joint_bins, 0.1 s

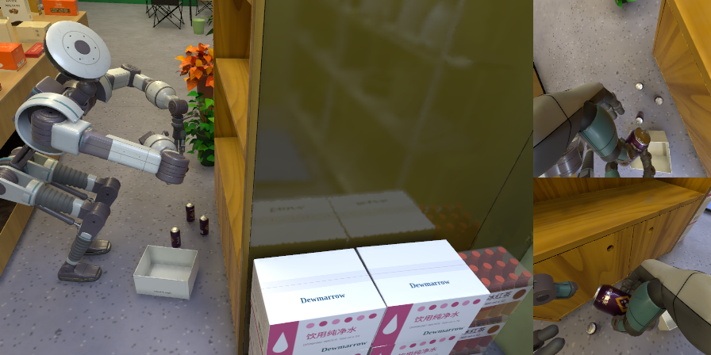R joints 116 9 -111 121 -142 94 -5, 529 185 509, 10 49 -87, 69 -66 -30, 51, tips 22 25 153, 29 96 154, 6 97 154. L joints 74 78 -50 129 83 -79 154, 546 287 579, 12 -73 -68, 30 -62 72, 70, tips 21 -13 153, 30 -104 155, 6 -103 155. Torso joints 170. Base. Camera 804 -1531 1657, 11 82 -56, 99 -8 7

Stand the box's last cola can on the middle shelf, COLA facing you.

123 125 127 124 126 130 133 78 128 128 128 128 128 128 128 128 128 129 124 124 125 126 123 127 154 128 128 128 128 128 128 128 128 128 128 128 128 128
